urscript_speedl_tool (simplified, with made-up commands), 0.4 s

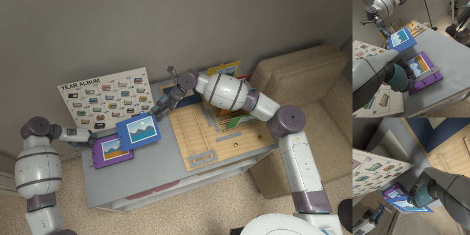R -121 917 474, -81 18 -57, 12 98 13, 0, tips 21 49 153, 28 66 154, 6 68 154. L -433 979 335, 1 100 -1, -96 1 -30, 0, tips 22 -47 152, 30 -65 154, 6 -69 154. Base. Camera 1080, 0 90 44, 100 0 0

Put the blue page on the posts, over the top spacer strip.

right: speedl(in_tool([0.006, 0.017, 0.087, 0.04, 0.01, 0.15]), a=5)
right: rq_move(255)
right: set_thumb([0.000, 0.000, 0.000])
right: set_index([0.000, 0.000, 0.000])
right: set_middle([0.000, 0.000, 0.000])
left: speedl(in_tool([0.000, 0.000, 0.000, 0.00, 0.00, 0.00]), a=5)
left: rq_move(254)
left: set_thumb([0.000, 0.000, 0.000])
left: set_index([0.000, 0.000, 0.000])
left: set_middle([0.000, 0.000, 0.000])
set_base([0.000, 0.000, 0.000])
